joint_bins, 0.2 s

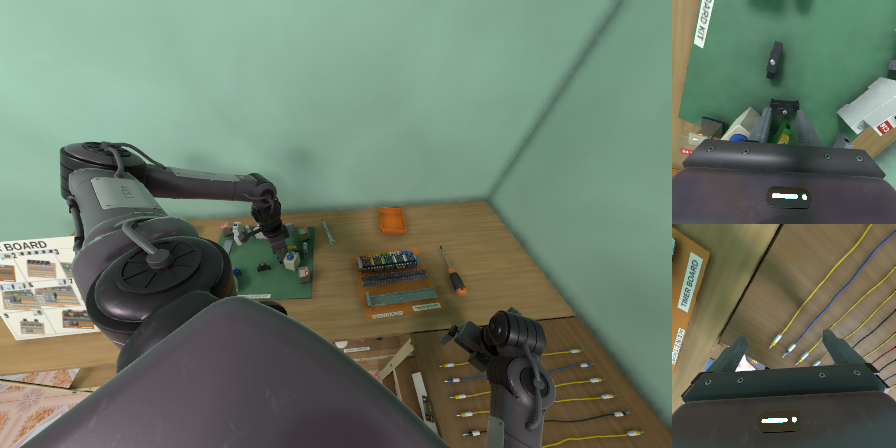R joints 0 -2 -15 102 -9 -103 25, 432 -102 59, 0 0 -100, 0 -100 0, 110. L joints 76 93 -111 98 -56 -4 74, 310 517 49, 0 0 -100, 34 94 0, 35. Torso joints 805. Base. Head 43 48. Camera 112 57 714, 49 45 -75, 68 -73 0

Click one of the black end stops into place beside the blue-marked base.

128 128 128 128 128 128 128 255 125 126 126 126 133 128 128 81 128 128 128 128 128 128
